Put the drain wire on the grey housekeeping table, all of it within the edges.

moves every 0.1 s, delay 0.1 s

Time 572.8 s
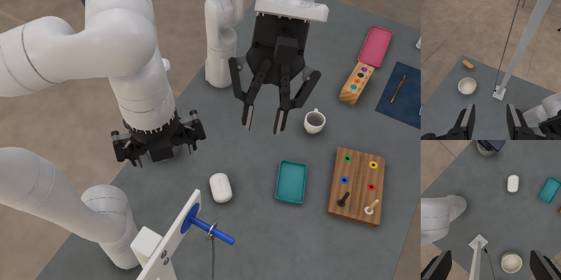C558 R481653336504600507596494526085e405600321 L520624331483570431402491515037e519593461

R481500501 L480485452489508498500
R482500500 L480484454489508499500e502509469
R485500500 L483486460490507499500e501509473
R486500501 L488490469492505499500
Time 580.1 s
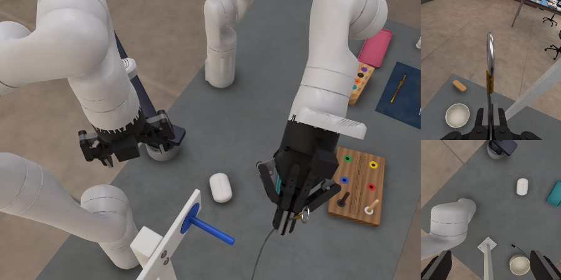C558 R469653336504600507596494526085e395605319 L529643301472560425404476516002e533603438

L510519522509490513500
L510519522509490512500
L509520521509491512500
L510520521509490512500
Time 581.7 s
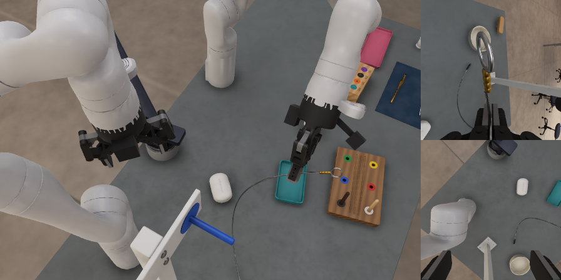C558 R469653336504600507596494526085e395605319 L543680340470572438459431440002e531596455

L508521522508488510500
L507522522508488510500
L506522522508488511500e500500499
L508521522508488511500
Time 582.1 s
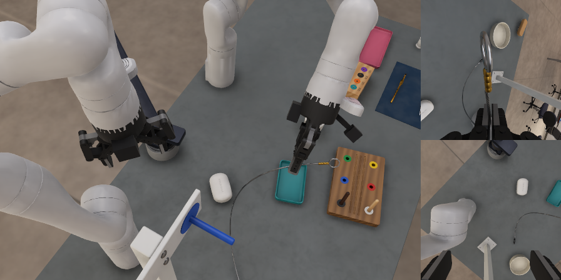C558 R469653336504600507596494526085e395605319 L546689350469575441483435426002e532596457

L506522521508489511500
L506522521508488510500
L506523522507488510500
L505523522507488510500
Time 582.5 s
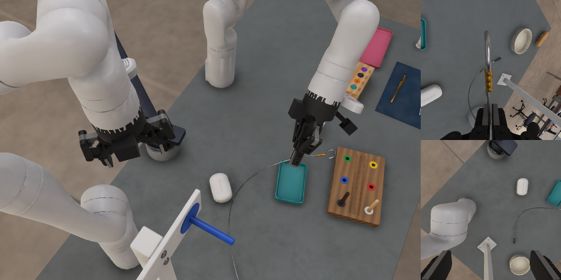C558 R469653336504600507596494526085e395605319 L549699359467576444508443418002e533596456

L505525523508487510500
L503525522508487510500
L501526523508488510500
L502527523508488510500
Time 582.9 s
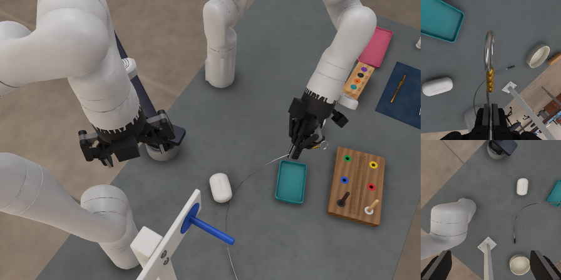C558 R469653336504600507596494526085e395605319 L551711370466577446535457417002e537598455

L501528523508487509500
L499529524508487509500
L499529524508487509500
L499529524508487509500
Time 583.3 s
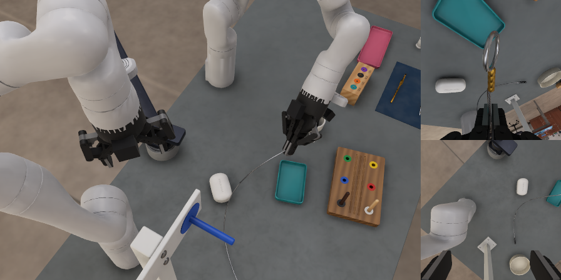C558 R469653336504600507596494526085e395605319 L551722380465578448554471421002e540599453

L498530524508486509500
L498530523508487508500
L498530524508487508500
L497531525508487508500
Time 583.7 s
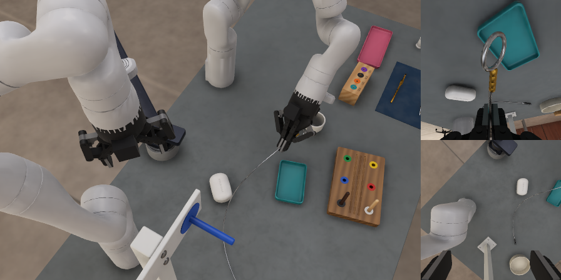C558 R469653336504600507596494526085e395605319 L550735390465579450572489431002e547602450

L496532526507487508500
L495532526507488508500
L494532526507489507500e529520489
L493532526507489506500e530522489
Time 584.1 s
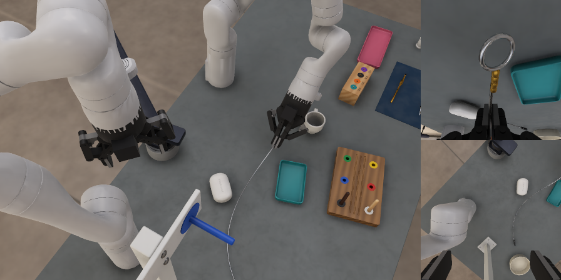C558 R469653336504600507596494526085e395605319 L548751402464580452585508448002e562611445

L495527522506491505500e528521493
L496520516504493504500e522518496
L498511509
L499504504
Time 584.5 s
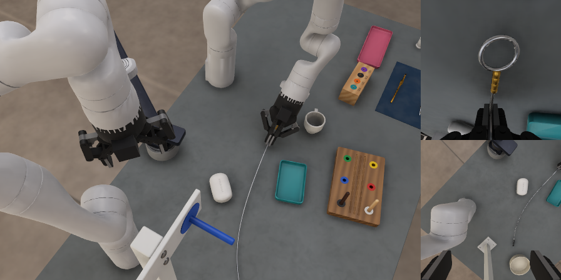C558 R469653336504600507596494526085e395605319 L546761410464581454590517459002e571618443

L499500500501500500500
hold
hold
L501500500
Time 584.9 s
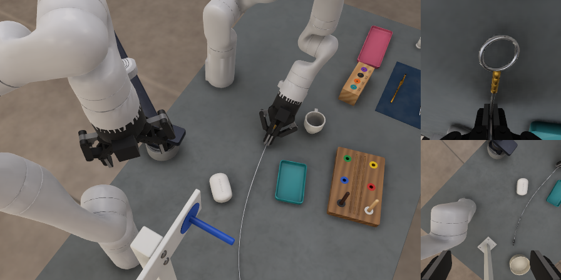C558 R469653336504600507596494526085e395605319 L546762411464581454590518461002e571619443

hold
hold
L500500500499500500518
hold
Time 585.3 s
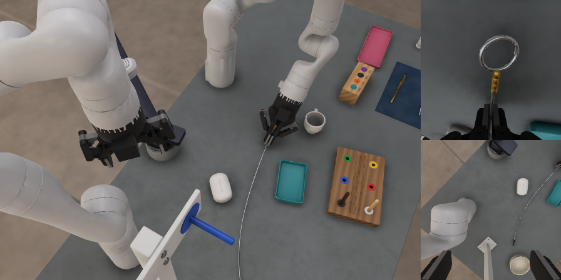C558 R469653336504600507596494526085e395605319 L546762411464581454590518461002e571619443

hold
hold
hold
hold
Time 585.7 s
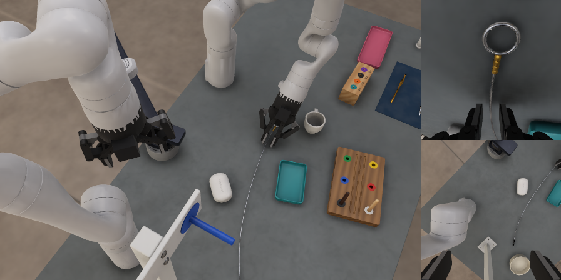C558 R469653336504600507596494526085e395605319 L546762411464581454590518460020e572619443

L500497501500500500506
L503488504
L506477507500500500510
L509468510
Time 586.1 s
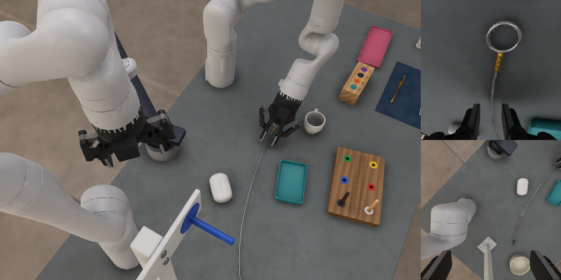C558 R469653336504600507596494526085e395605319 L546760412464581453590518460026e570617445

L510462512500500500510
L511459513
L511459513501500501506
L510465511
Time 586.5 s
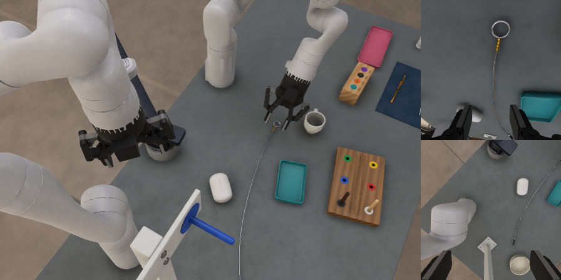C558 R469653336504600507596494526085e395605319 L550744417465581453591517461045e555604455

L507474509
L504486505
hold
hold
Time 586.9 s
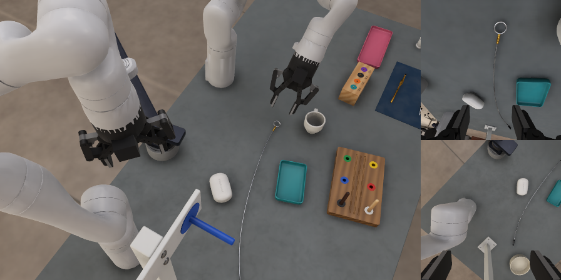C558 R469653336504600507596494526085e395605319 L553732421464581454591518461050e544598461

hold
hold
hold
hold
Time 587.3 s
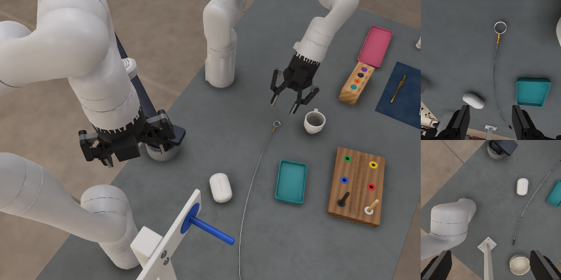C558 R469653336504600507596494526085e395605319 L553732421464581454590518461050e545599461

hold
hold
hold
hold
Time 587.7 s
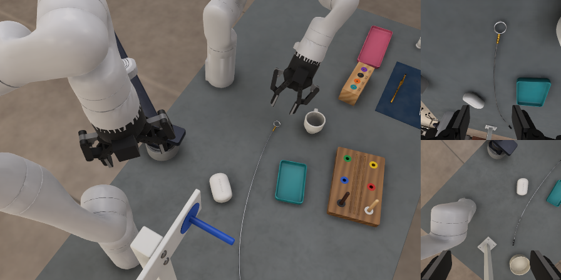C558 R469653336504600507596494526085e395605319 L554732421464581454590518461050e545599461

hold
hold
hold
hold
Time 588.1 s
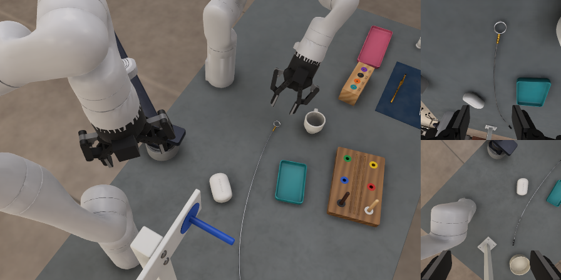C558 R469653336504600507596494526085e395605319 L554732421464581454590518461050e545599461

done
